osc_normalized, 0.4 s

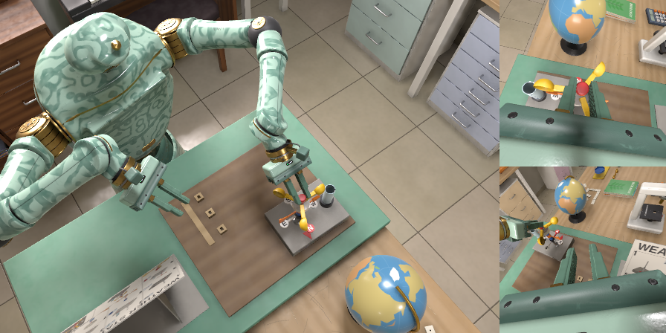R 575 -129 358, 77 28 -58, 34 -94 0, 22. L 731 120 227, 71 -17 -68, -22 -98 1, 20. Camera 940 -242 1201, -34 31 -89, 73 69 -4

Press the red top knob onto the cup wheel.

[0.000, -0.001, 0.000, 0.000, 0.000, 0.000, 0.60, 0.003, 0.001, -0.029, 0.000, 0.000, 0.000, 0.78]
